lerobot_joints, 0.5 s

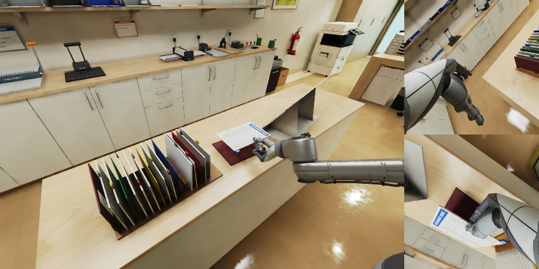R joints 35 86 -68 120 12 -28 -102, 639 -390 98, 97 25 -7, -7 -1 -100, 0, tips 18 44 133, 18 57 135, 7 49 68, -11 47 60. L joints 0 84 45 129 91 -99 35, 429 499 378, 0 0 -100, -100 -1 0, 104, tips 9 10 133, 25 -112 135, 6 -113 135, -11 -113 131. Torso joints 736. Base. Head -14 38. Camera 137 -21 587, 76 -19 -62, -24 -97 0
{"right_j1.pos": 34.6, "right_j2.pos": 86.0, "right_j3.pos": -68.1, "right_j4.pos": 119.8, "right_j5.pos": 12.1, "right_j6.pos": -28.3, "right_j7.pos": -102.1, "right_grip.pos": 0, "right_thumb_x.pos": 17.6, "right_thumb_y.pos": 44.2, "right_thumb_z.pos": 133.3, "right_index_x.pos": 18.1, "right_index_y.pos": 57.3, "right_index_z.pos": 134.8, "right_middle_x.pos": 7.0, "right_middle_y.pos": 48.7, "right_middle_z.pos": 67.9, "right_ring_x.pos": -10.8, "right_ring_y.pos": 46.8, "right_ring_z.pos": 60.4, "left_j1.pos": -0.1, "left_j2.pos": 84.3, "left_j3.pos": 45.1, "left_j4.pos": 128.7, "left_j5.pos": 91.3, "left_j6.pos": -99.0, "left_j7.pos": 35.3, "left_grip.pos": 100, "left_thumb_x.pos": 8.8, "left_thumb_y.pos": 10.0, "left_thumb_z.pos": 133.1, "left_index_x.pos": 24.9, "left_index_y.pos": -112.4, "left_index_z.pos": 134.9, "left_middle_x.pos": 6.5, "left_middle_y.pos": -112.6, "left_middle_z.pos": 135.3, "left_ring_x.pos": -11.3, "left_ring_y.pos": -113.2, "left_ring_z.pos": 131.3, "t1.pos": 735.5, "forward.pos": 0.0, "left.pos": 0.0, "turn_left.pos": 0.0, "pan.pos": -13.9, "tilt.pos": 37.9}

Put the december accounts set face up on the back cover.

{"right_j1.pos": 35.4, "right_j2.pos": 82.4, "right_j3.pos": -67.9, "right_j4.pos": 116.0, "right_j5.pos": 12.8, "right_j6.pos": -26.5, "right_j7.pos": -102.1, "right_grip.pos": 0, "right_thumb_x.pos": 22.6, "right_thumb_y.pos": 82.3, "right_thumb_z.pos": 111.3, "right_index_x.pos": 25.9, "right_index_y.pos": 19.6, "right_index_z.pos": 110.0, "right_middle_x.pos": 7.0, "right_middle_y.pos": 48.7, "right_middle_z.pos": 67.8, "right_ring_x.pos": -10.8, "right_ring_y.pos": 46.1, "right_ring_z.pos": 60.8, "left_j1.pos": -0.1, "left_j2.pos": 84.2, "left_j3.pos": 45.2, "left_j4.pos": 128.8, "left_j5.pos": 91.3, "left_j6.pos": -99.1, "left_j7.pos": 35.3, "left_grip.pos": 100, "left_thumb_x.pos": 8.8, "left_thumb_y.pos": 9.9, "left_thumb_z.pos": 133.1, "left_index_x.pos": 24.9, "left_index_y.pos": -112.4, "left_index_z.pos": 134.9, "left_middle_x.pos": 6.5, "left_middle_y.pos": -112.6, "left_middle_z.pos": 135.3, "left_ring_x.pos": -11.3, "left_ring_y.pos": -113.2, "left_ring_z.pos": 131.3, "t1.pos": 735.5, "forward.pos": 0.0, "left.pos": 0.0, "turn_left.pos": 0.0, "pan.pos": -14.0, "tilt.pos": 37.9}
